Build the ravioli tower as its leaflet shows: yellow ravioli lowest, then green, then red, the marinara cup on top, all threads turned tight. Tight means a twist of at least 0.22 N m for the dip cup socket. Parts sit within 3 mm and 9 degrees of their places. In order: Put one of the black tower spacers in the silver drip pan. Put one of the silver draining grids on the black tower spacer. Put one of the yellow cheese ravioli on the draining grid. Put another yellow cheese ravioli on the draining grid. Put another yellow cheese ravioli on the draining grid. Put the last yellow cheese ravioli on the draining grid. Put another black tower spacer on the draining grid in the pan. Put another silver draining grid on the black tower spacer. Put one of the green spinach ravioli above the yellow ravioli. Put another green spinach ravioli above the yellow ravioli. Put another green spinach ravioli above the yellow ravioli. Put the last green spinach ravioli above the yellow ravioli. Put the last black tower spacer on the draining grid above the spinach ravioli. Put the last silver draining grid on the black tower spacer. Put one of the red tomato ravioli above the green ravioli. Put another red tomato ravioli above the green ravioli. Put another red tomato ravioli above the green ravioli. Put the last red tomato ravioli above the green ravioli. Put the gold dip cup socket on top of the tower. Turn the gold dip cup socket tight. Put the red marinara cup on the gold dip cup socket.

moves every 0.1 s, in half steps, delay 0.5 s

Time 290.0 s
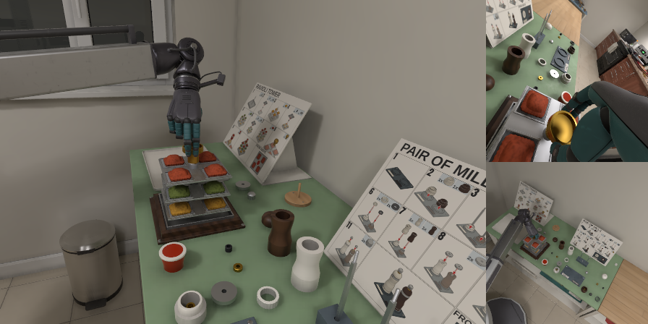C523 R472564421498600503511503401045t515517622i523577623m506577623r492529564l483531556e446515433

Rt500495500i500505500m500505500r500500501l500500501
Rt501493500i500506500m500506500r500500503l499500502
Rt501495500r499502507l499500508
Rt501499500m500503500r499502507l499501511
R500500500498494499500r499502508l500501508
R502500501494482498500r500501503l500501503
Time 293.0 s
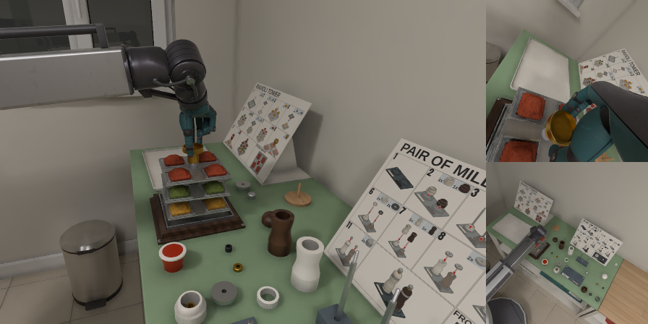C523 R472564421503600497504503600051t515513622i524579623m506580623r491531578l482532570e450515387

R502500499500522500500t501517497i499489499m500490498r500499496l502499496
R502500499500562500500t501517497i499488499m500489498r500499496l502499496
R501500498500590500500r500499496l501500496
R501500498498598499500t501518496r500499496l501499496
R501500498498598499500t502518496r500499496l501499496
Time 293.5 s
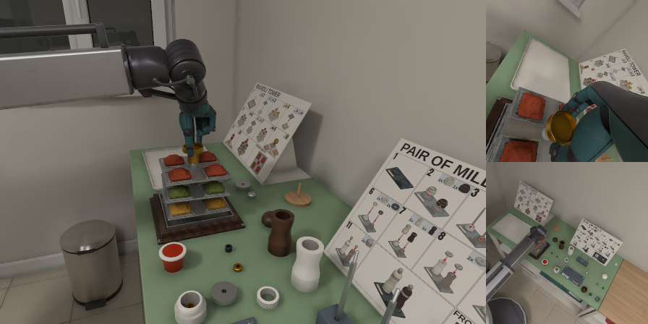C523 R472564421503600497504503600047t515516622i524578623m506578623r492531577l482532569e450515387

R501500498498600499500r500499496l501500496
R501500498498598499500
R502500499498598499500t503518496r500499496l500500498
R502500501498600499500r500499496l500500498
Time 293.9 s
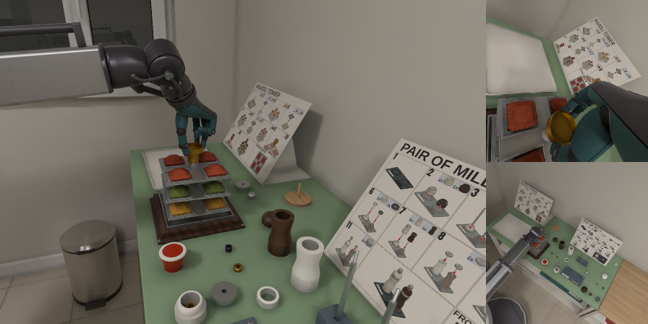C523 R472564421501600496551503586045t514516622i524577623m506576623r492530573l483531564e441515388

R502500501498600499500
R502500501498600499500
R502500501498600499500r500501497
R502500499498598499500
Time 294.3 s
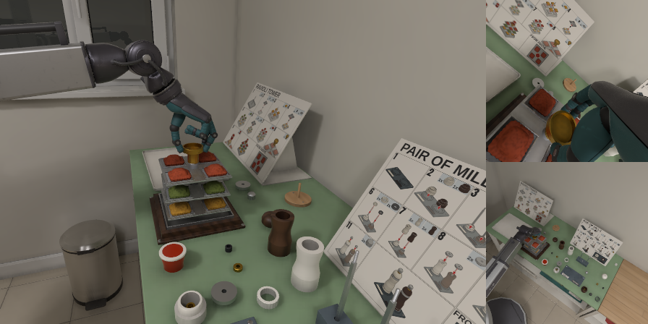C523 R472564421497600496596504529045t514516622i524577623m506576623r492529569l484531559e428515398

R502500499499600502500
R502500501499600502500
R502500501498598501500
R502500501498576501500t505519496r500501498
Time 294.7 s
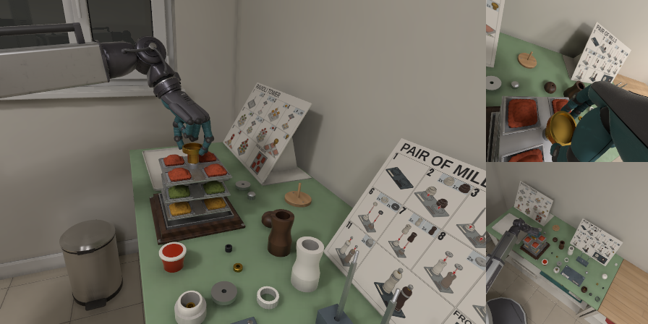C523 R472564421496600499590503456045t514516622i524576623m506576623r492528566l484531557e427515414

R504500501499536502500
hold
hold
R504500499499500502500t504514498i499492499m500492498
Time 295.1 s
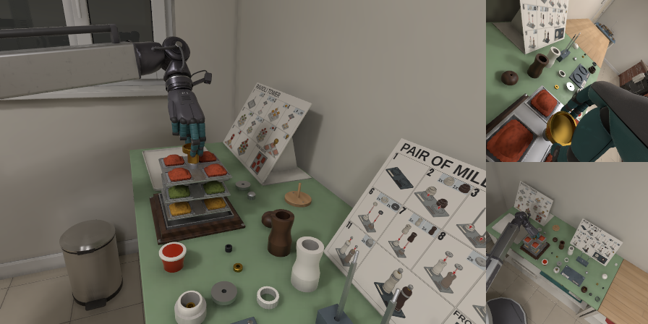C523 R472564421498600502535503406045t513516622i524576623m506576623r492528565l483531557e438515429

Rt501505500i500497500m500497500r500500499
R502500499t500499500i500501500m500501500r500499500
Rr500499500
Ri500501500m500501500r500500499
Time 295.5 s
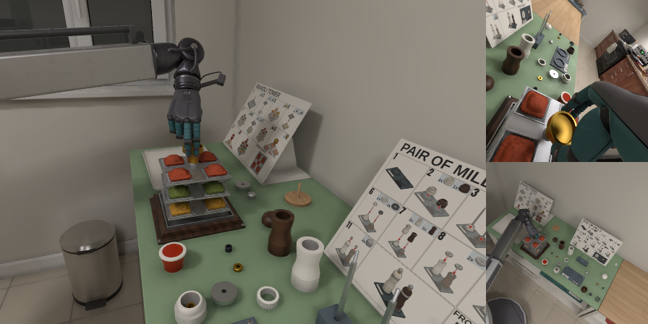C523 R472564421498600502511502401045t513516622i524577623m506577623r492529564l483531557e446515433

Rt500499500i500501500m500501500r500501500
Rt500497500i500503500m500503500
Rt501493500i500507500m500508500r499500503l500500502
Ri499507500m500507499r499501505l499500505
Rt502497500r499501506l499501510
R501500498500498500500t501501500i499501500l500500506
R500500500498488499500m501500500r500501503
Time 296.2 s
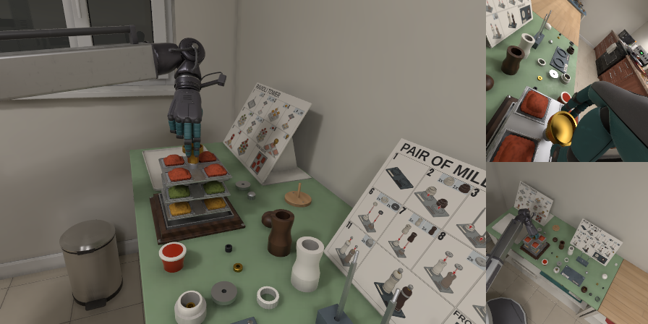C523 R472564421498600502511502401049t513514622i524579623m506579624r493529565l483531557e447515433

R502500501497472497500r500501503l500501502
R502502501499438498500l500501503
R501502498502408501500r499501503
R499498498502394499500r499501503l500501502
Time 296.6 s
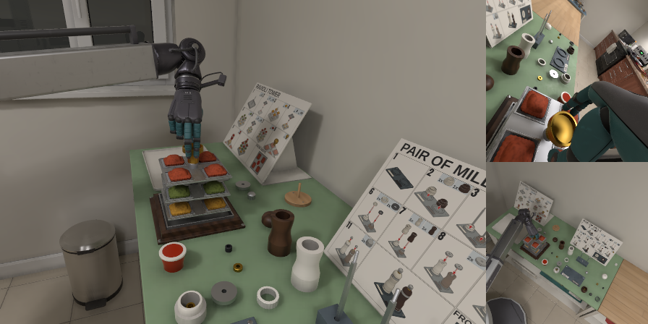C523 R472564421498600502511502401063t514508622i524586623m506586623r492530570l482531562e447515433

R499498498502390499500l500501502
R501500498502390501500l500501502
R501500498502392501500
R501498498502392499500l500500502
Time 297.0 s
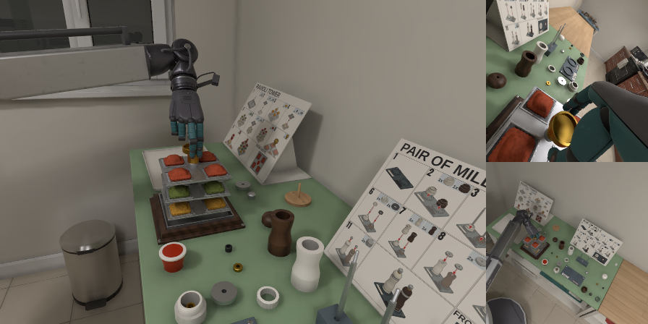C523 R473565422498600500535500406061t514510622i523586623m507586623r492531575l482531566e440516432

R501498496504392499500r500499500
R501498496504390501500
R503498497502390501500
R503496497502390501500
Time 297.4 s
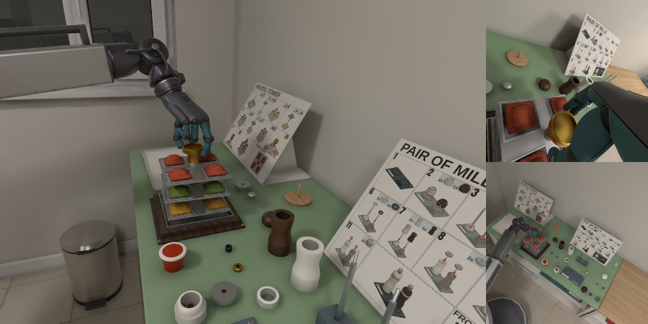C523 R472565421497600499592502461061t514510622i523586623m507586623r491532578l482532568e427516416

R503496497504390501500
R503498497504390499500
R503498497504398499500t501501500i500501500m500498500
R503498497502436501500t501505500i500498500m500495500
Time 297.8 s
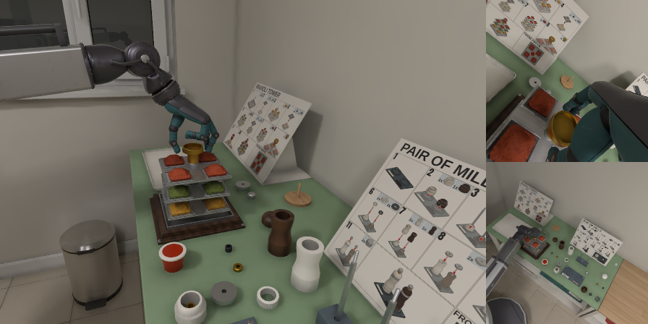C523 R472565422497600497591504541061t514510622i523586623m507586623r491531578l482532570e428516397

hold
R501498498499496502500t500504500m500495500
Ri500498500m500495500
R501500498m500495500
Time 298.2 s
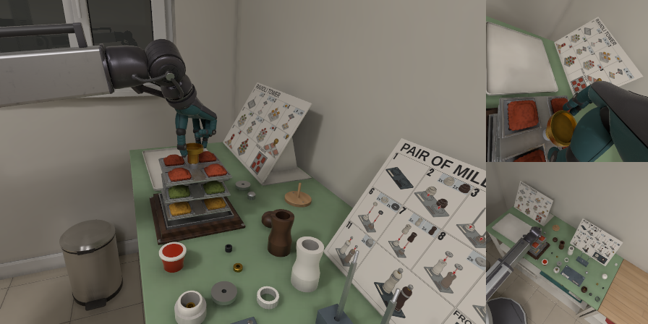C523 R472565421501600496532504595061t514510622i523586623m507586623r491531578l482532570e443516387

R501500498502500501500t500501500i500498500m500495500
Rt500502500m499500500
Rt500498500
Ri500499500
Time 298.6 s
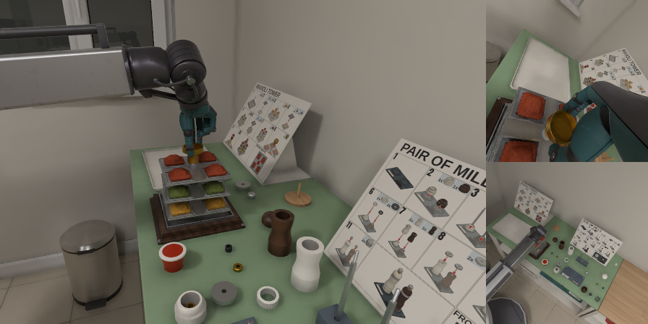C523 R472564421503600497504503600053t515514622i523584623m507581623r491531578l482532570e451515387

hold
Rm501500500
Ri500499500
hold
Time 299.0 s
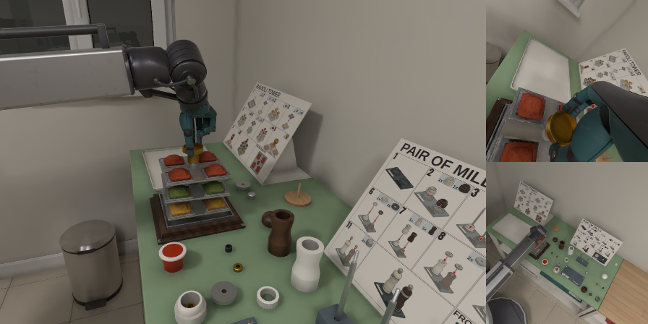C523 R472564422502600497504503600050t515515622i523582623m506578623r491531578l482532570e451516387

hold
Ri500499500
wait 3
Ri501499500
Rt500501500i501504500m500499500
Rt500508499i500501500m500496499r500500498l501500500
Rt501515498i499496500m499492499r501499496l501499497
Rt501519497i499492500m499490498l502499496
R501500498500506500500t501517497r500499496
R501500498498542499500t501517496i500494499m500489497r500499496l502500496
R501500498498578499500r500499496l501499496
R500500500498594499500r500499496l501499496
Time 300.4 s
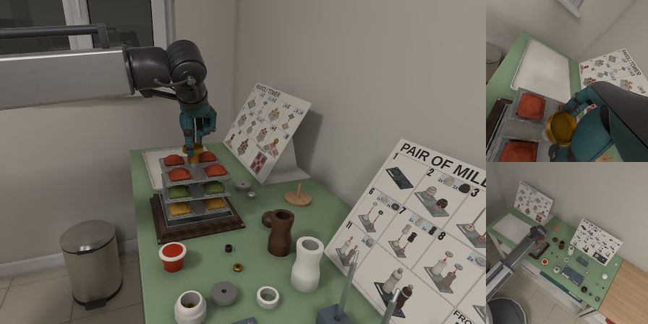C523 R472564422502600497504503600050t515514622i524582623m507578623r491531578l482532570e451516387

R502500499498600499500i499495500r500499496l501499496
R502500501498600499500r500499496
R500498500498600499500r500499496l500500498
R502498499498598499500r500499496l500500498
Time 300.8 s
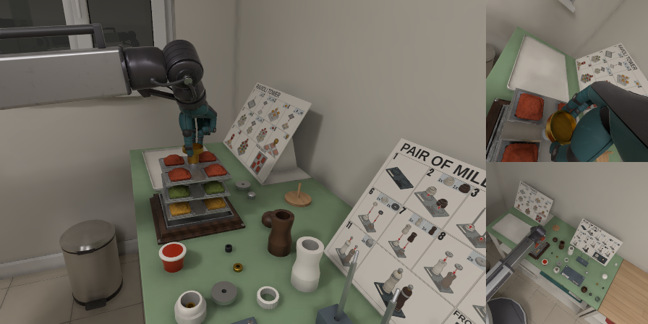C523 R472564421502600496518504598045t515517622i523578623m506577623r492530574l483531565e447515387

R502500499498598499500
R502500499498600499500t503517497r500500496l500501499
R502500499496600499500
R502500501496600499500
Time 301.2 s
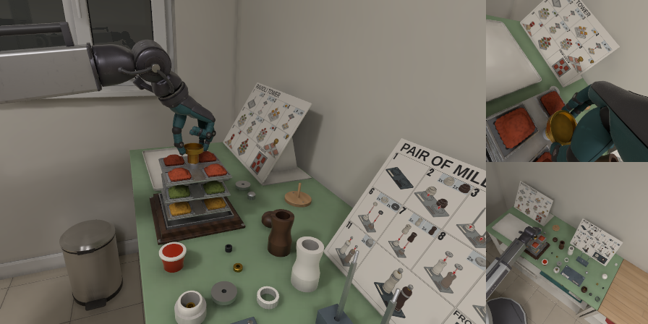C523 R472565421498600495579505561045t514516622i523578623m506576623r492529570l484530560e432516394

R502498501498600499500
R502498501498598501500
R504500499498600501500
R504500499498600501500
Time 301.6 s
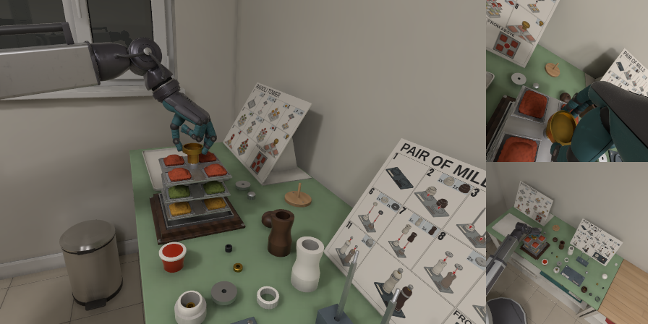C523 R472565421495600498600505492045t514516622i523578623m506577623r492528566l483530557e426515408

R502498499498594501500
R502498499498556501500
R504498499499520502500
hold
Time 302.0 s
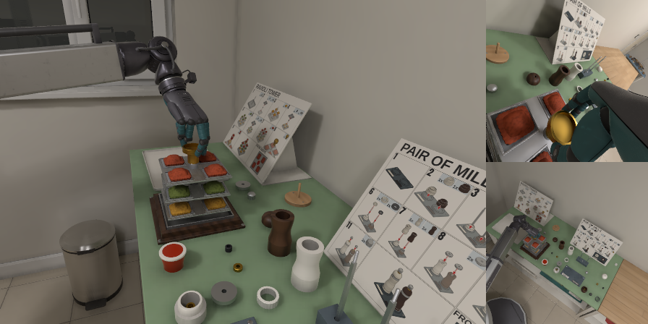C523 R472564421495600501567504426045t514517622i523578623m506577623r492528565l483531557e433515424

hold
Rt503512498i500496500m500491498
Rt501504500i500499500m500497500r500500499
R502500499t500499500i500501500m500501500r500500499
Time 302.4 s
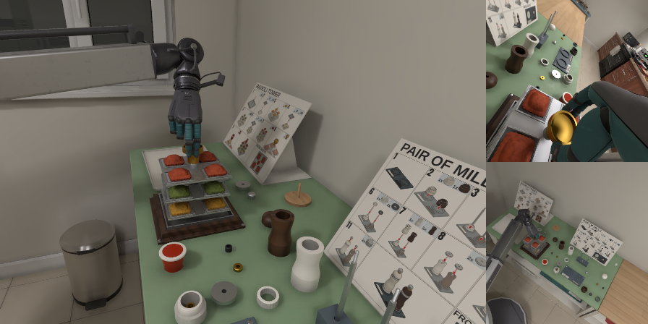C523 R472564421497600503512503401045t514517622i523578623m506577623r492528565l483531557e446515433

Rr499500500
Rt500499500i500501500m500501500r499500500
Rt500499500i500501500r500500499
Rt500497500i500503500m500503500r500500499
Rt501494500i500506500m500507500r500500503l500500503
Rr500501506l500499506
Rm500503500r500501506l500501509
R501500496498498499500r500500505l500501505
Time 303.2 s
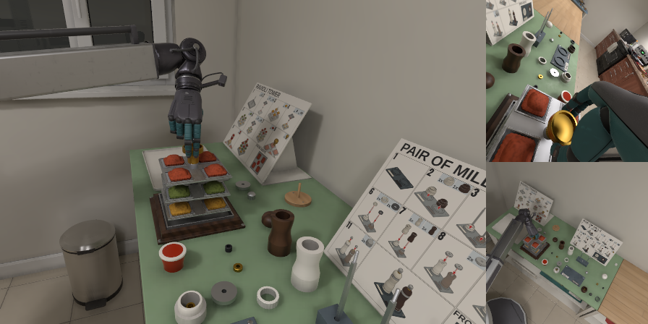C523 R472564421496600503511503401049t514515622i523580623m506580623r492528566l483531557e447515433

R501500498497488497500i500499500r500501503l500501503
R500500500495472494500r500501503l500500502
R501500498497440495500l500500502
R501500498501408498500r499501503l500501502
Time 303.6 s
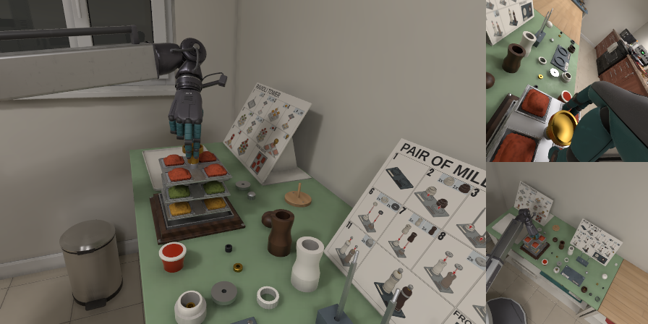C523 R472564421496600503511503401061t514510622i523586623m506586623r492529570l483530561e447515433

R499498498502394499500r499501503l500501505
R501498498502392499500
R501500498502390499500r500501501l500501502
R501500498502390501500l500501501
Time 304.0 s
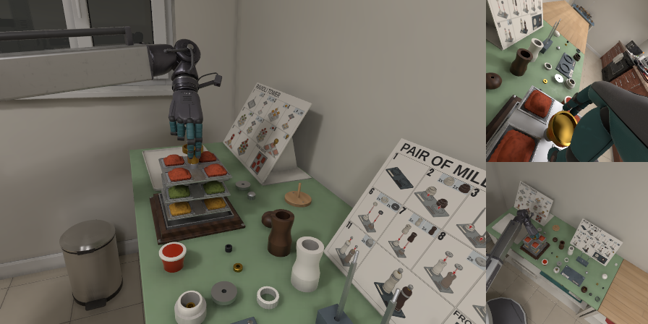C523 R473565421498600500527500404061t515510622i523585623m506586623r492530575l482531566e444516433

R501498498502390501500
R501498496502390499500l500500501
R501498496504394499500
R503498497504390501500
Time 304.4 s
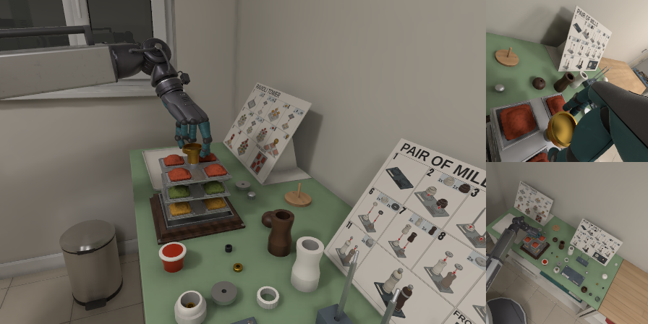C523 R472565421498600499588501452061t515509622i523585623m506586623r491531579l482532570e428516420

R503496497502390501500
R503498497502392501500
R502498499504392501500
R503498497504396501500t500502500i500501500m500498500
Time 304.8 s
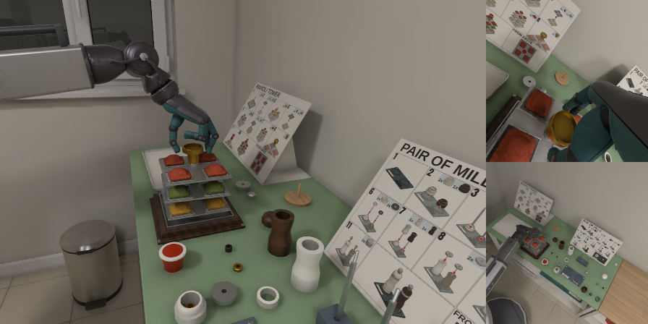C523 R472565421498600497595502531061t515509622i523585623m506586623r491531579l482532570e425516401

R503498497504436501500t500505500i500498500m500495500
R502498499501476502500
Rm500495500
R501498498500500500500t500502500i500498500m500494500
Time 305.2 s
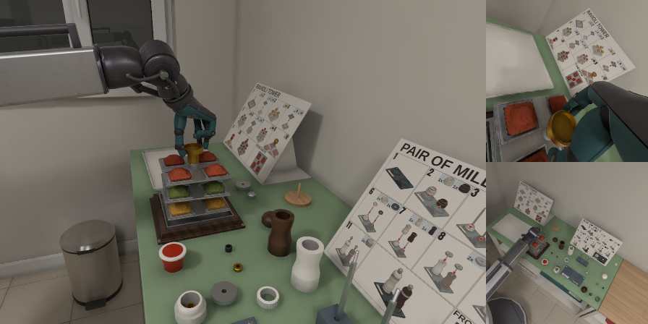C523 R472565421501600496542503591061t515509622i523585623m506586623r491531579l482532570e438516389

Rm500494500
Rt500502500i500498500m500494500
Rt500498500m500499500
R501500496m500500499
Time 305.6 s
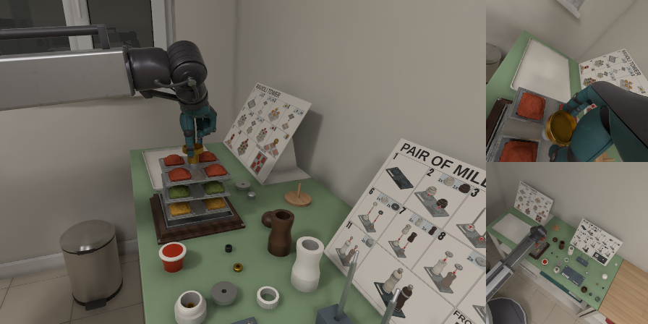C523 R472565421502600497504503600054t515514622i523584623m506581623r491531579l482532570e451516387

Ri500499500
hold
Ri500499500
Ri500499500m501500500
hold
